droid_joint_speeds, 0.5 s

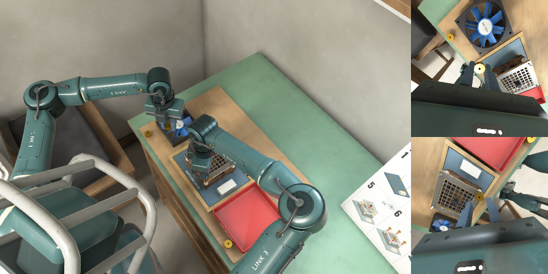R joints 110 16 -105 96 -71 79 147, 426 -11 951, -1 0 -100, -95 -32 1, 32. L joints 100 37 -97 89 -82 89 69, 507 173 945, 0 -1 -100, 29 -96 1, 23. Torso joints 334. Base. Camera 39 -272 1854, 45 30 -84, 51 -86 -3

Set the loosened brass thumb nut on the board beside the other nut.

[0.00, 0.00, 0.00, 0.00, 0.00, 0.00, 0.00, 0.71, -0.20, 0.37, -0.04, 0.28, -0.21, -0.17, -1.38, 0.84, 0.001, 0.000, 0.000, 0.000]
